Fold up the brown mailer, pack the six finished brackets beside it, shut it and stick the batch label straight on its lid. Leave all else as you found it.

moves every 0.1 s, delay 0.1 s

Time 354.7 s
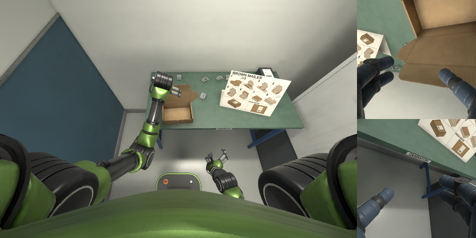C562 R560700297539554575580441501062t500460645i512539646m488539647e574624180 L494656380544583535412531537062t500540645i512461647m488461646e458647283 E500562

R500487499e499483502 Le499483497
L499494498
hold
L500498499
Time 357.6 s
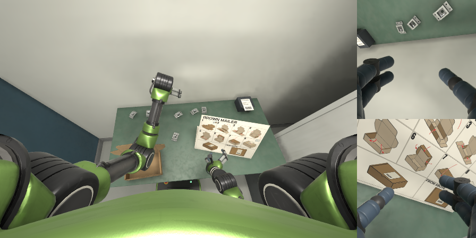C562 R560701296539554575580441501062t500460645i512539646m488539647e573624177 L493658379544583534412531536062t500540645i512461647m488461646e456647279 E500562

B524488498
B517492498
B509495498
hold
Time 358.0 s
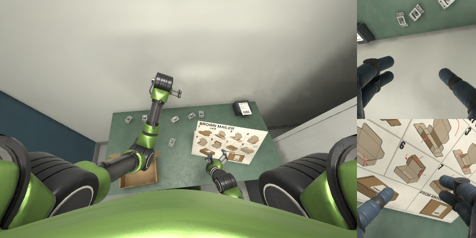C562 R560701296539554575580441501062t500460645i512539646m488539647e574624178 L493658379544583534412531536062t500540645i512461647m488461646e457647281 E500562

hold
hold
hold
hold
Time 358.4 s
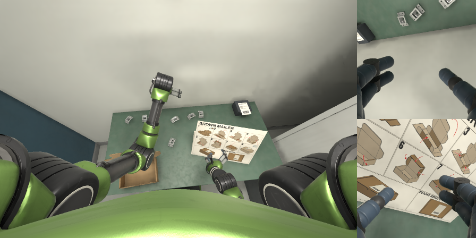C562 R560701297539553575580440501062t500460645i512539646m488539647e575624181 L494658380544583535412531537062t500540645i512461647m488461646e458647283 E500562

hold
hold
hold
hold
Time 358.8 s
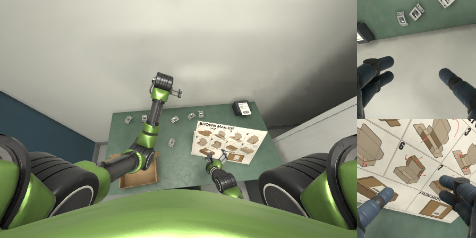C562 R560701297539554575580441501062t500460645i512539646m488539647e574625180 L494658379544583534412531536062t500540645i512461647m488461646e458647282 E500562

L500519502500505504500
L502539505500511509500
L503556505499515512500
L502560502499517513500
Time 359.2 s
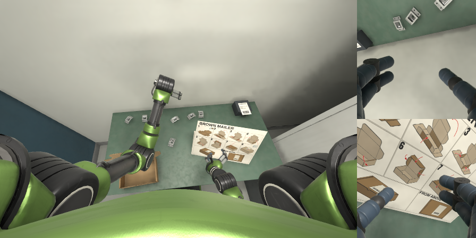C562 R560701297539553575580440501062t500460645i512539646m488539647e574625180 L494669381540587530414524545062t500540645i512461647m488461646e458648282 E500562

L501561498499517512500
L501561495499518512500
L501561495499518512500
L500561495499518511500
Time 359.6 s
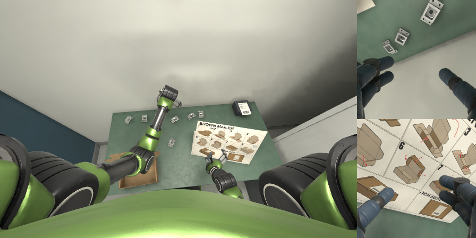C562 R560701297539554575580440501062t500460645i512539646m488539647e574625180 L495687380534592522421515560062t500540645i512461647m488461646e457648279 E500562

L499561497500518511500
L498561498500519510500
L498561498501519510500
L498557497502517509500
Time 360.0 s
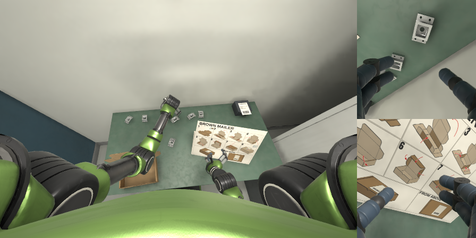C562 R560701297539553575580440501062t500460645i512539646m488539647e574625180 L494711380524596513437505578062t500540645i512461647m488461646e458648279 E500562

L499540497503512506500
hold
hold
hold
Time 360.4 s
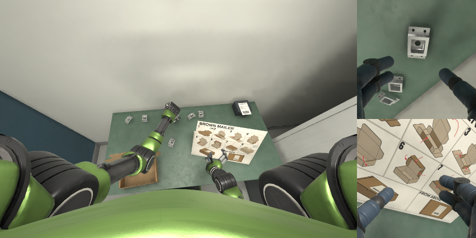C562 R560701297539553575580440501062t500460645i512539646m488539647e574625180 L494722379520597513446500584062t500540645i512461647m488461646e458648280 E500562

L499499499500500500500
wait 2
L499513499500499500500t500497500i500502500m500502500
L499526498t500492499i500506499m500506500
L499535498500498500500t500497500i500502500m500502500
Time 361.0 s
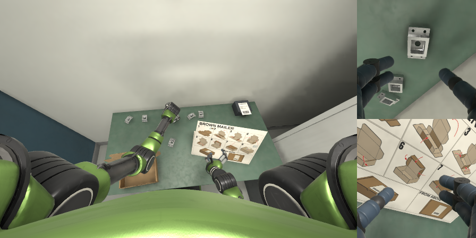C562 R560701297539553575580440501062t500460645i512539646m488539647e574625180 L494723379520597513446500584061t500540645i512462647m488461646e458648280 E500562

L499535498t500489498i500509499m500509499
L499530499t500500501i500501500m500502500
L499525499t500495500i500504500m500504500
L499519499t500503501i500499501m500499501
